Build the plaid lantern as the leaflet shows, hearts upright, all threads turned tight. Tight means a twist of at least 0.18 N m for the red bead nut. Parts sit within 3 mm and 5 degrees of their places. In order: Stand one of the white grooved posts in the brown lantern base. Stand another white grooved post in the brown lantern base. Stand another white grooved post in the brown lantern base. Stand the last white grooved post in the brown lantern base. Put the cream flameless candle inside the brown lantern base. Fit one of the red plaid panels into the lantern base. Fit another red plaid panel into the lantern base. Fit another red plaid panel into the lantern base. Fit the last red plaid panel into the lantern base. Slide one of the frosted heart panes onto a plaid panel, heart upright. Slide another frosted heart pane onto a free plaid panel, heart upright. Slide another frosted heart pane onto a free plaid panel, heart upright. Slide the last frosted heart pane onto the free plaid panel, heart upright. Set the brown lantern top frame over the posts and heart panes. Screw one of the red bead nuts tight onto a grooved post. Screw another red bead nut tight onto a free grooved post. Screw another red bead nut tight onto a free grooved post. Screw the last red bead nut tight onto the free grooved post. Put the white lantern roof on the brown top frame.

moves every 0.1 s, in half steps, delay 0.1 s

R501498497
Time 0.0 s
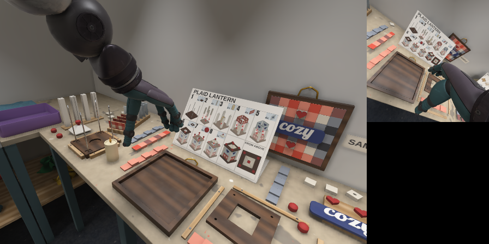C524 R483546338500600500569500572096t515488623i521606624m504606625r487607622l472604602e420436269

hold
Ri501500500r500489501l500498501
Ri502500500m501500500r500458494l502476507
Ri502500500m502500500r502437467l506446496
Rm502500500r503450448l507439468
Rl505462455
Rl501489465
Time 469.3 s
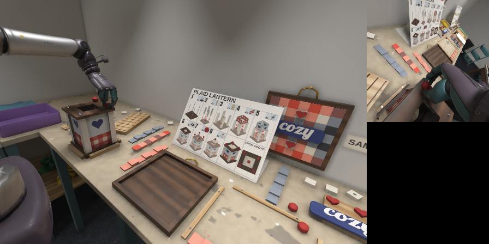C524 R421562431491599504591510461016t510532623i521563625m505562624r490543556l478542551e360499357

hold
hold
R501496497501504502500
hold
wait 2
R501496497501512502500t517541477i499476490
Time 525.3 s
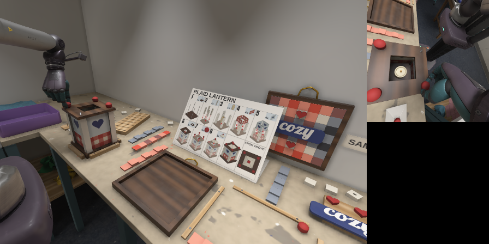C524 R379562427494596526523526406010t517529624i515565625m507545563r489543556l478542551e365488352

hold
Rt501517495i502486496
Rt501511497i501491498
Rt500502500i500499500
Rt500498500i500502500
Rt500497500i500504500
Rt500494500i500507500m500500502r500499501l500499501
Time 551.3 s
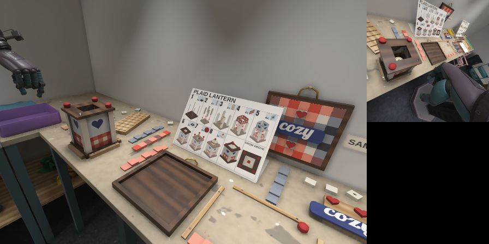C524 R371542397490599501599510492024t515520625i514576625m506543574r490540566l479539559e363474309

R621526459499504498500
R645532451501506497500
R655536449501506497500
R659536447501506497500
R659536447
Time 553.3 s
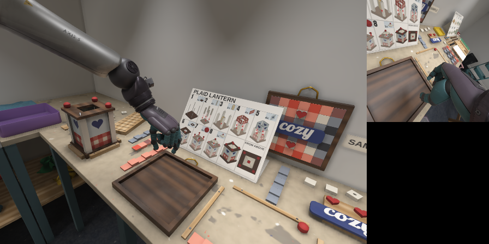C524 R493571359495600501598505479024t515520625i514576625m506543574r490540566l479539559e403470320

R659536447501506497500
R659536447501506497500
R659536447501506497500
R660536448502506496500
R660536448
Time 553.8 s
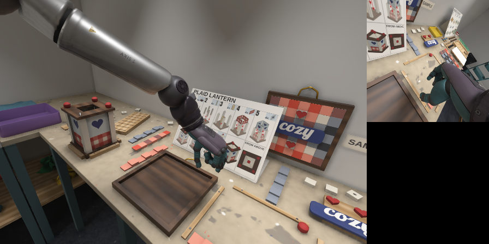C524 R525579348496600500597504475024t515520625i514576625m506543574r490540566l479539559e426479327

R660536448501506497500
R659536447501506497500
R659538447499506496500
R660538448
R658538449499504496500
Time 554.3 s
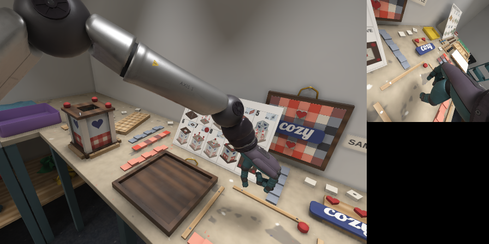C524 R558586338498600500596502471024t515520625i514576625m506543574r490540566l479539559e452493325

R650540452501504497500
R641544456501506497500
R608548465
R570552478
R534546490
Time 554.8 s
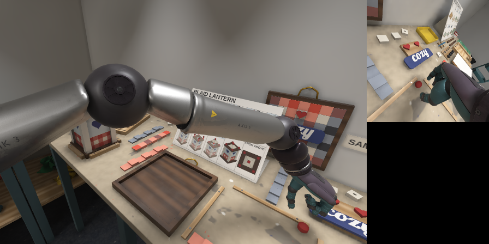C524 R586596329499600499595501468024t515520625i514576625m506543574r490540566l479539559e475518314

R513534498
R504520499
hold
hold
hold
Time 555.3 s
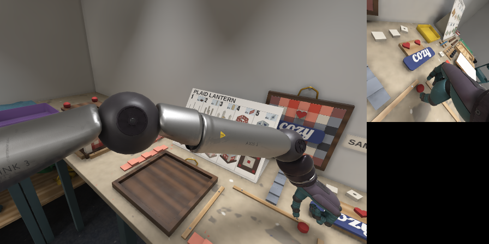C524 R589601328499600500595501468024t515520625i514576625m506543574r490540566l479539559e479528311

R497498499
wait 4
R497498499
R496498501
hold
hold
hold
R499512498
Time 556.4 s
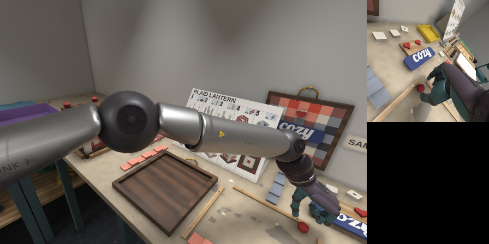C524 R589601329499600500595501468024t515520625i514576625m506543574r490540566l479539559e479528312

R498526497
R498542497
R499544498
R499540498
R499532498
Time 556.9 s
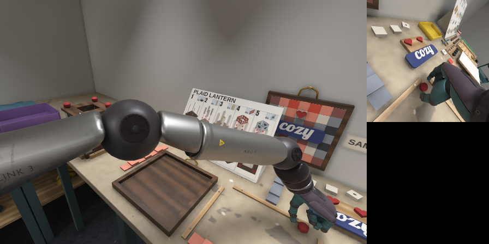C524 R589608329499600500595501468024t515520625i514576625m506543574r490540566l479539559e480531312

hold
R497510499
hold
hold
hold
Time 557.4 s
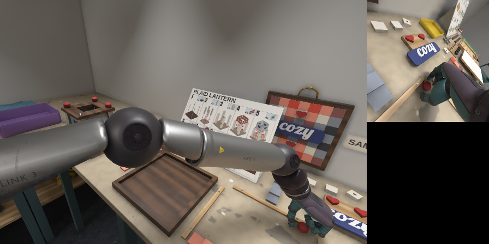C524 R589611329499600500595501468024t515520625i514576625m506543574r490540566l479539559e480534311

R498496497t500507500i499495500
Ri500489500
R498494497t500506499
Rt500505499i499495499
Rt500505499i499497499
Rt501518495i501484495m500501498r500501498l500500498
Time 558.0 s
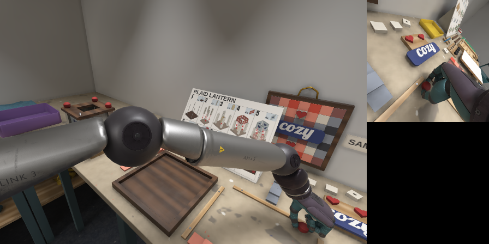C524 R589611328499600500595501468011t515528624i515567625m506543574r490540566l479539559e480534311

Rt504532487i505469487m500500497r500500497l501500497
Rt505540479i507461478m500500497r500500497
Rt505536482i506464481m500500497r500500497l501501497
Rt506534483m500500497r500500497
R497492499t508532485i503467484m500500497r500500497l501501498
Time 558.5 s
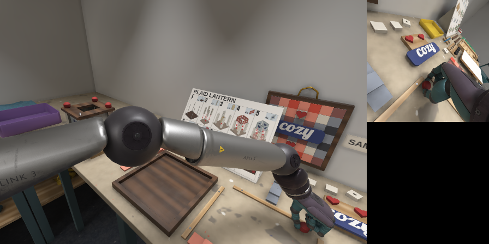C524 R589611328499600500595501468006t512533623i518564625m506543570r490540562l479540556e480534311

R497482499t508529487i503470487m500500497r500500497l500500498
R497464499t507525490i503474490m500500497l500500498
R497452499t506521492i502478492m501500497r500501497l500500498
R497452499t505518493i497479492m501500497l500501498
R497460499t508524490i494474488m500501498
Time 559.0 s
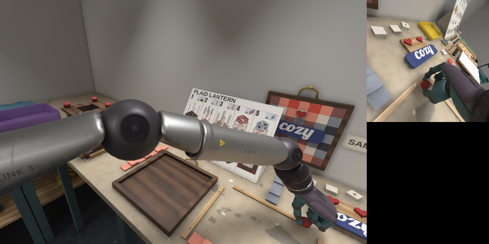C524 R589606328499600500595500468006t513533623i523564625m506543565r490541558l479540552e480531311

R496474498t508525490i501474489m500501498r500501499l500501499
R499482498t504523492i503479492m500501499l500501499
Rt501520493i502481493
R499494498t501519494r499501499
Rt500517495i502484495
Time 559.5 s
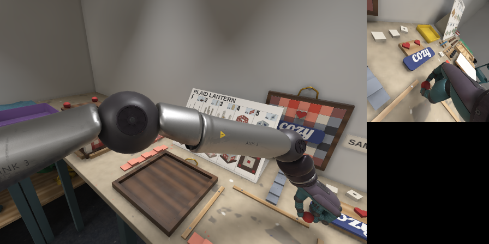C524 R590601328499600500595501468008t519531624i515564625m507545563r490542557l478542551e479528311

Rt500516495i502485495r500501499
Ri502486496
Rt499515495
hold
Ri503484495
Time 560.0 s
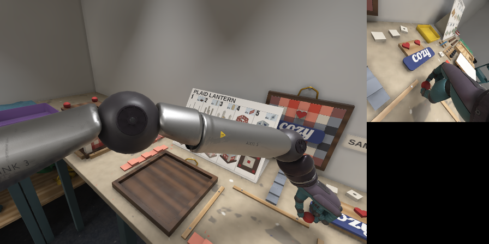C524 R590601328499600500595501468008t518531624i515565625m507545563r490543556l478542551e479528311

hold
hold
R480468506502490499500
R458442516502476499500
R423430531502454499500t500516495i502483494
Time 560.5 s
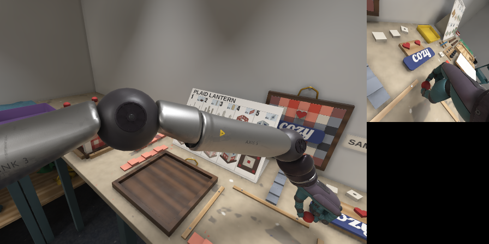C524 R589600329499600500595501470008t517531624i516565625m507545563r490543556l478542551e479526311

R393440541499438498500
R370456554498424501500
R357464560498416501500
R352468563500410500500t501517494i503483494
R351468564500408500500
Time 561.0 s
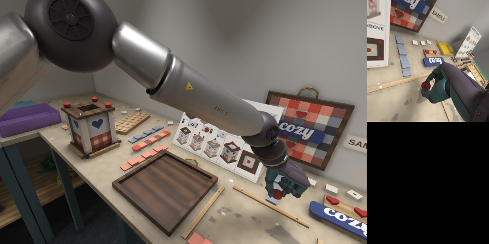C524 R566589338500600500599500516008t517531624i515564625m507545563r490543556l478542551e467496309

R351466564500408500500t500518494i503482494
R351466564500408500500t500519494i503481494
R352466563501408502500i503481493
R352466563501408502500
R354466562501408502500t501518494i503482494
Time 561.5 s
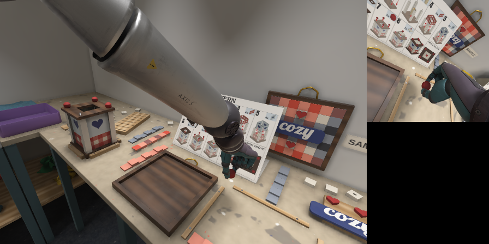C524 R536583351501600499570500571008t516531624i515564625m507545563r490543556l478542551e462480287

R353466560501408502500
R353466560501408502500
R353468560501408502500
R354468562501410502500t501517494i503483494
R354470562501410504500
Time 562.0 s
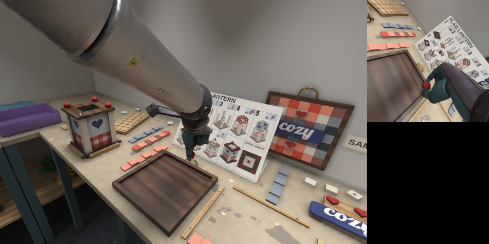C524 R507576364502600499513500599009t516531624i515564625m507545563r490543556l478542551e464480273

R354468562501410504500
R353468560499408503500t501518494i503482494
R353468560499408503500t501520493i503480493
R355468559499408503500t502520493
R353470560499410503500
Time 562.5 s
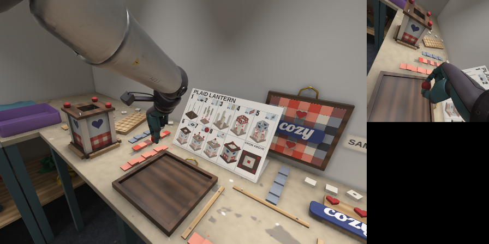C524 R477570377501600500452501587008t516531624i515564625m507545563r490543556l478542551e468484275

R354468562499410503500i503481493
R354468562498410501500
R354468562498410501500
R353468560500410500500
R353470560500410500500
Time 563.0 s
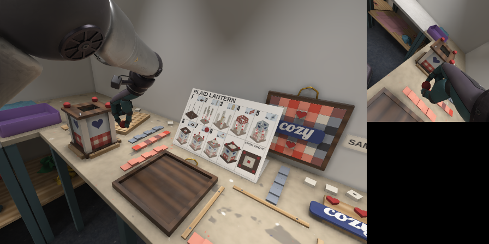C524 R448564389501600500409501541008t516531624i515564625m507545563r490543556l478542551e470491293

R351468561501410502500e455550644
R353470560500410500500e436552651
R351470561498410501500
R355472559498410501500
R377482549500426500500
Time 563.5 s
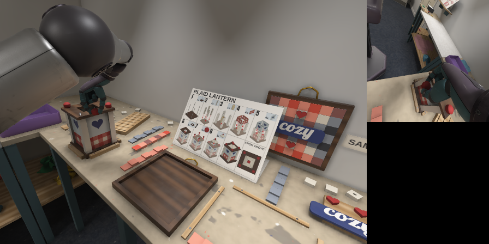C524 R415558403500600500404500473008t516531624i515564625m507545563r490543556l478542551e456502328

R410496535500446500500
R447504518500468500500
R471506507500482500500
R485504503500490500500
hold
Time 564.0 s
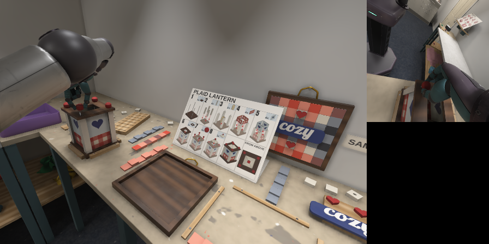C524 R403558408500600500414500449008t516531624i515564625m507545563r490543556l478542551e444507339

hold
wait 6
R501498494
hold
hold
hold
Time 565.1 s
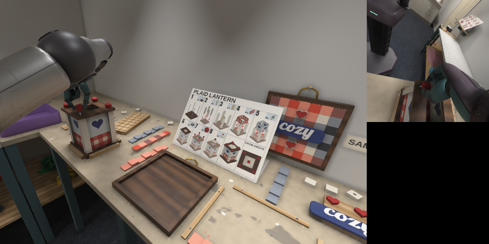C524 R402558409500600500415500448008t516531624i515564625m507545563r490543556l478542551e443507340

R500504493
R500510488
R500512488t501519493
R500508493
R501506494
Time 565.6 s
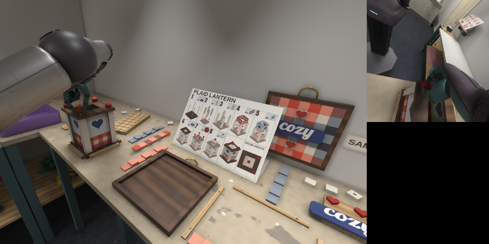C524 R402559408500600500415500448008t516531624i515564625m507545563r490543556l478542551e444507340

R501506497t501520493i504480493
R501508497
R501506497
R501504497t502522492i502478491
Rt503523492i502476491
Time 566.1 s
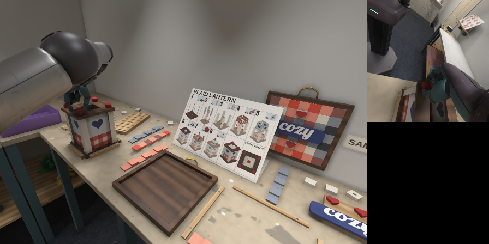C524 R402561407500600500415500448008t514531624i517564625m507545563r490543556l478542551e445508340

Rt504524491i503476490
Rt504523492i504477491
Rt504521493i504479492
Rt503520493i503480493
Rt502519494i503481494
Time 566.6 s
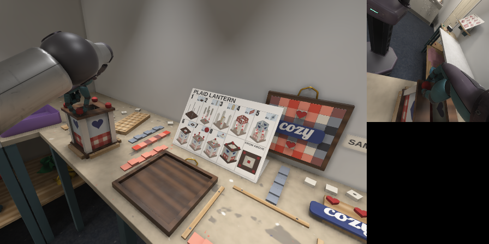C524 R402561408500600500415500448008t515531624i515564625m507545563r490543556l478542551e445508340

Rt502518494i503482494
hold
Rt502516495i503484494
hold
hold
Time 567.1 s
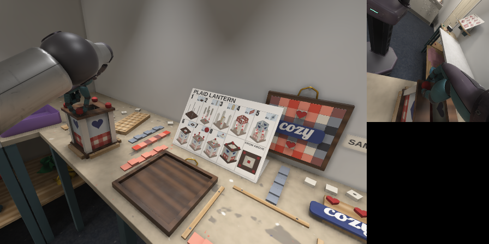C524 R402561408500600500415500448009t516531624i515564625m507545563r490543556l478542551e445508340

R499502496t502520493i503481493
Rt503524491i504477491
R501504497t503526490i504475490
R501504497500502500500
R499502496500518500500t504528489i503474489
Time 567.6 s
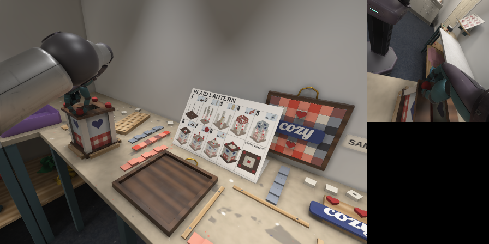C524 R402562408500600500415500448008t515531624i516564624m507545563r490543556l478542551e445508340

R501502497502542499500t504526490i504475490
R499500496502574499500t504525491i502476491
R501500494502600499500t506526490i500476490e562446419
R501500497500616500500t505524491i504478492
R501500497501624502500t504520493i503481493
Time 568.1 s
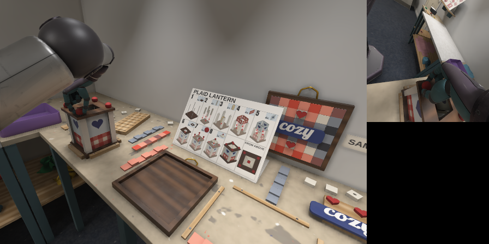C524 R402562407501600500401501486008t515531624i515564625m507545563r490543556l478542551e451503332

R502500496501626502500t503518494i503483494
R501500494503628501500t502517495i503485495
R501502494503628501500t501516495i502486495
R501502494503626501500
R501502494503620501500t503518494i502484495
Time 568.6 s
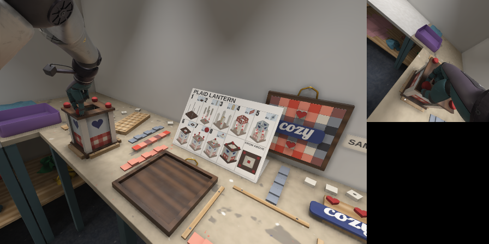C524 R402562407501600499432501573009t515531624i515564624m507545563r490543556l478542551e447478311

R501502494503610501500t504523492i504479493
R501500494503602501500t505528489i505474490
R502500496503594501500t504528489
R501498494503590501500t504527489e355466490
R501498494502588499500t504525490i505475490
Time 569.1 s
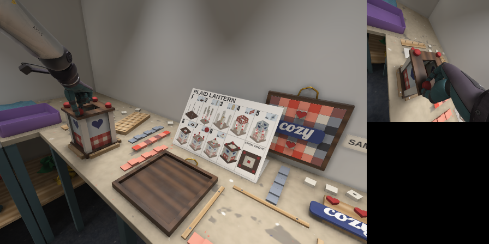C524 R402562407500600499490501599008t516531624i515564624m507545563r490543556l478542551e422465306

R502498496502592499500t503524491i504476491
R501498497502596499500t503523491
R499498498502604499500t507529488i500470486
R502498496501614497500t506527489i504473488
R502498496501622497500t504523491i504476491
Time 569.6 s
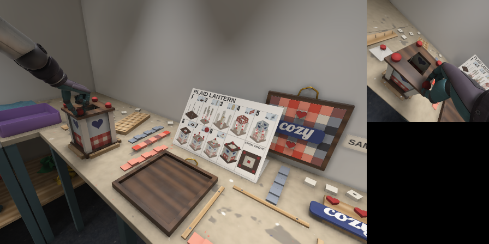C524 R402562407499600500553501585008t517532624i515564625m507545563r490543556l478542551e398463307

R501498497501628497500t502521492i502479492
R499498498501628497500t503524491i500475490
R501498497501628497500t502523492i504478492
R501498497499628498500t502521493i504480493
R501498497499626498500t501519493i503482494
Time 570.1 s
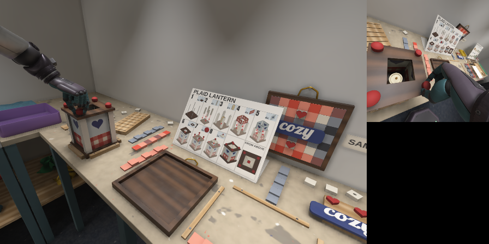C524 R402562407499600501599500514008t518531624i515564624m507545563r490543556l478542551e383472318

R501498497499610498500t501518494i502484495
R501498497499590498500
R499498496498560501500t502517495
Ri503484495
hold
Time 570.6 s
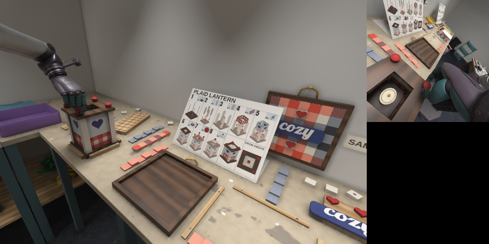C524 R402562408501600500587500450009t517530624i515564625m507545563r490543556l478542551e379485333

Rt501516495i502486495
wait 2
Rt501510498i502491498
Rt500502500i500498500
Rt500498500i500502500
Rt500496500i500503500
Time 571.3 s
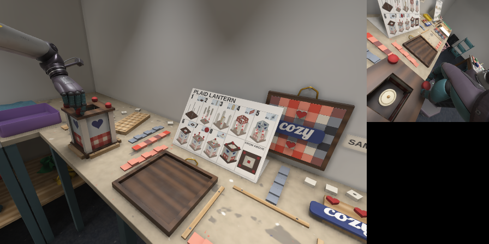C524 R402562407500600500585500448011t517529625i515565625m507545563r490543556l478542551e380487334

Rt499493500i500506500m500500502r500499501l500499501
Rt499493499i500507500m500499506r500497503
Rt499496500i500504500r500498506l500499504
Rm500500506l501499504
R501494497t499500500m499500506r500500503l501499506
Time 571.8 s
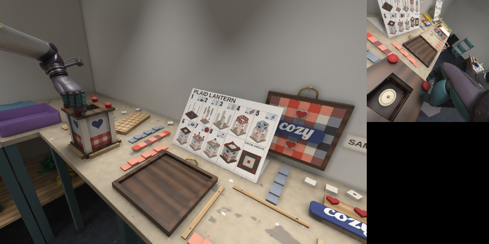C524 R402562407500600500585500448021t516522624i515572625m507544568r490540560l478540553e380487334

R501484497t499500500r500500502
R501472497500492500500r500500502l500499504
R502460496501472502500m500500501r500500502l500500502
R502458496501442502500r500500502l500500501
R502470496502408503500r500500502
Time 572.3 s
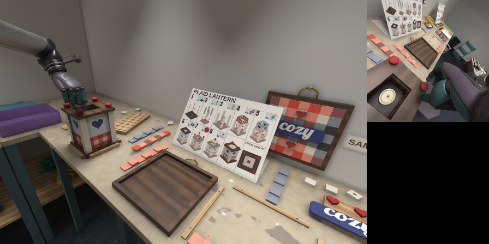C524 R402558407499600500589501455021t515521624i516572625m506543574r490540564l478539559e380485332

R502484496502382506500
R502494496500366507500
R501498497498360508500
R499498498497358507500
R499498498497360507500
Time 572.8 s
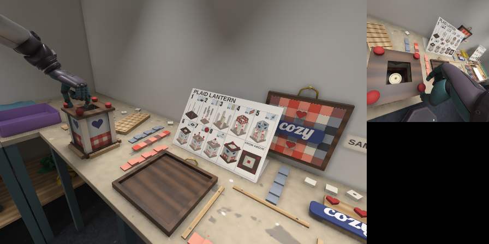C524 R402556407495600497593506535021t515521624i516572625m506543574r490540566l478539559e385470316

R499498498498364504500
R499496498498370504500
R499496498498376504500
R500496500497380502500
R500496500497380502500
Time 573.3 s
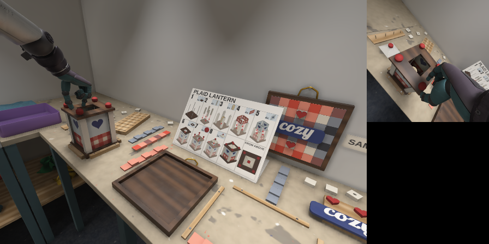C524 R402556407498599489528511595021t515521624i516572625m506543574r490540566l478539559e401462306

R500496500494378502500
R498496501494376502500
R497496499493370500500
R496496498494364499500
R498496497494358499500
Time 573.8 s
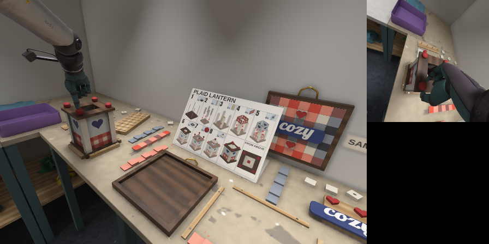C524 R402556407510599487446517583021t515521624i516572625m506543574r490540566l478539559e422467310

R499496496494358499500
R501498494495358496500
R500498493497358495500
R502498492498358494500
R501498490498358494500
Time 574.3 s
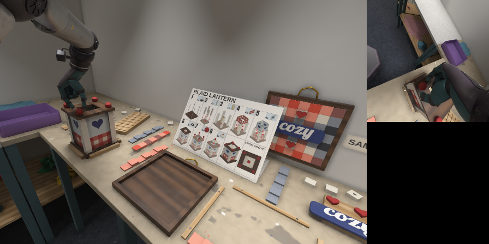C524 R402555407521598501402521500021t515521624i516572625m506543574r490540566l478539559e436481324

R503500491500358493500
R503504491500366493500
R503514493501386494500
R503522493501414497500
R501528494499450498500
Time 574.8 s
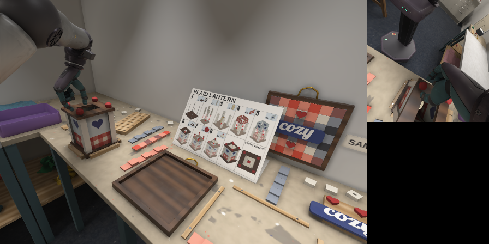C524 R402557407515597521441526423021t515521624i516572625m506543574r490540566l478539559e432491335

R502526496
R502522496
R501514497
hold
hold
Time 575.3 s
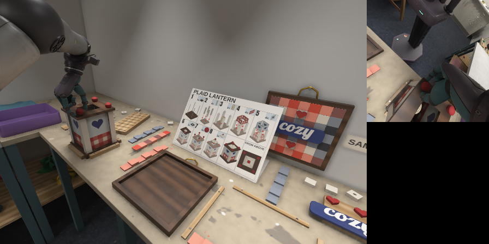C524 R402561407513597522454526415021t515521624i516572625m506543574r490540566l478539559e431493338

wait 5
Rt500505500i500497500
R498498497502498499500
Rt500505500i500496500
Rt500504500i500496500
Rt500499500i500501500
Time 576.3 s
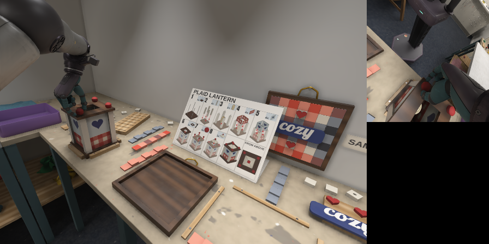C524 R402562407513597523454526415016t515526624i516570625m506543574r490540566l478539559e431493338

R499498496501504502500t501510497i501491498m500500499r500500499l500500499
R498498497501524502500t502525491i503477492m500500497r500500497l500500498
R498498497501548502500t504539482i505464483l501500497
R497498499500584500500t505541479i506465481m500500497r500500497
R497498499500614500500t507543479i506464481m500500497r500500497l501501498
